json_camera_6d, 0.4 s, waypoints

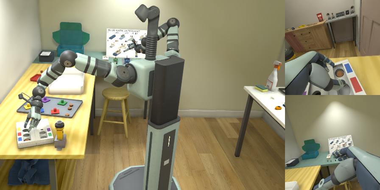R -120 -355 2220, -88 20 43, 26 -56 79, 81, tips 13 -10 103, 18 89 104, 3 90 105, -11 90 102. L -606 172 1539, -49 87 4, -60 -36 71, 29, tips 13 -11 105, 13 -68 105, 5 -37 62, -8 -34 55. Base. Camera 911, 7 -91 -41
{"right": {"position": [-0.120, -0.355, 2.220], "rotation": [-0.398, -0.804, -0.442, 0.258, -0.561, 0.787], "gripper": 0.081, "thumb": [0.013, -0.010, 0.103], "index": [0.018, 0.089, 0.104], "middle": [0.003, 0.090, 0.105], "ring": [-0.011, 0.090, 0.102]}, "left": {"position": [-0.606, 0.172, 1.539], "rotation": [-0.635, -0.327, -0.700, -0.598, -0.365, 0.714], "gripper": 0.029, "thumb": [0.013, -0.011, 0.105], "index": [0.013, -0.068, 0.105], "middle": [0.005, -0.037, 0.062], "ring": [-0.008, -0.034, 0.055]}, "base": [0.000, 0.000, 0.000]}

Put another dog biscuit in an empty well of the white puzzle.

{"right": {"position": [-0.120, -0.355, 2.221], "rotation": [-0.397, -0.805, -0.442, 0.258, -0.560, 0.787], "gripper": 0.081, "thumb": [0.013, -0.010, 0.103], "index": [0.018, 0.089, 0.104], "middle": [0.003, 0.090, 0.105], "ring": [-0.011, 0.090, 0.102]}, "left": {"position": [-0.621, 0.107, 1.667], "rotation": [-0.762, -0.435, -0.480, -0.308, -0.408, 0.859], "gripper": 0.029, "thumb": [0.013, -0.010, 0.105], "index": [0.013, -0.068, 0.105], "middle": [0.005, -0.037, 0.062], "ring": [-0.008, -0.034, 0.055]}, "base": [0.000, 0.000, 0.000]}
